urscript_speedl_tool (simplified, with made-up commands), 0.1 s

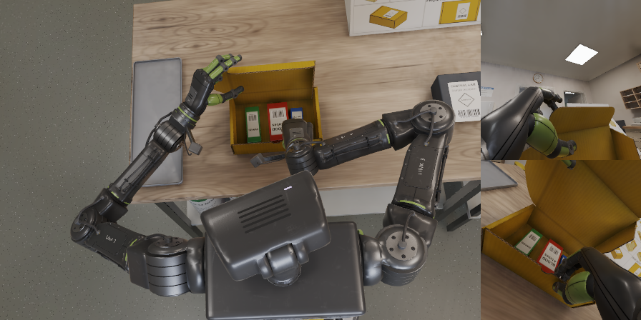R 9 1255 474, -1 100 8, -5 -8 100, 0, tips 16 41 124, 25 52 124, 7 52 124, -10 43 56, -22 42 51. L -115 1072 581, 85 24 47, 1 88 -47, 70, tips 15 -8 125, 24 -100 126, 6 -86 126, -10 -40 65, -21 -39 59. Base. Camera 2179, -9 94 32, 100 10 0

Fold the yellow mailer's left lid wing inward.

right: speedl(in_tool([0.000, 0.000, 0.000, 0.00, 0.00, 0.00]), a=5)
right: rq_move(255)
right: set_thumb([0.000, 0.000, 0.000])
right: set_index([0.000, 0.000, 0.000])
right: set_middle([0.000, 0.000, 0.000])
right: set_ring([0.000, 0.000, 0.000])
right: set_little([0.000, 0.000, 0.000])
left: speedl(in_tool([-0.028, -0.019, -0.054, -0.25, 0.03, -0.40]), a=5)
left: rq_move(79)
left: set_thumb([0.000, 0.000, 0.000])
left: set_index([-0.001, 0.055, 0.003])
left: set_middle([0.000, 0.000, 0.000])
left: set_ring([0.000, 0.000, 0.000])
left: set_little([0.000, 0.000, 0.000])
set_base([0.000, 0.000, 0.00])
